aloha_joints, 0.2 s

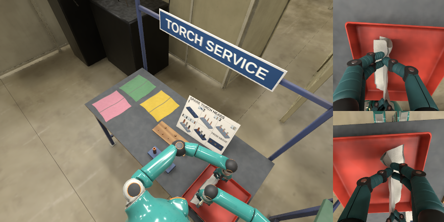R joints 91 44 -74 128 88 -86 13, 297 -47 947, 0 2 -100, 1 100 2, 0, tips 0 1 143, 12 12 146, -12 13 144. L joints 98 22 -77 73 -87 87 -20, 477 -49 949, -1 0 -100, -1 -100 0, 0, tips 0 -5 141, 12 -16 145, -12 -17 146. Torso joints 483. Base. Camera -2 -24 2166, 42 40 -82, 70 -72 0
[1.709, 0.392, -1.344, 1.281, -1.526, 1.511, -0.352, 0.00, 0.000, -0.005, 0.141, 0.012, -0.016, 0.145, -0.012, -0.017, 0.146, 1.580, 0.763, -1.296, 2.232, 1.542, -1.506, 0.235, 0.00, 0.000, 0.001, 0.143, 0.012, 0.012, 0.146, -0.012, 0.013, 0.144, 0.483, 0.000, 0.000, 0.000]

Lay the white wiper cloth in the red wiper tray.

[1.693, 0.334, -1.362, 1.228, -1.549, 1.482, -0.352, 0.00, 0.000, -0.021, 0.131, 0.012, -0.002, 0.140, -0.012, 0.001, 0.139, 1.532, 0.801, -1.325, 2.258, 1.489, -1.486, 0.215, 0.00, 0.000, 0.019, 0.130, 0.012, -0.007, 0.137, -0.012, 0.002, 0.139, 0.483, 0.000, 0.000, 0.000]
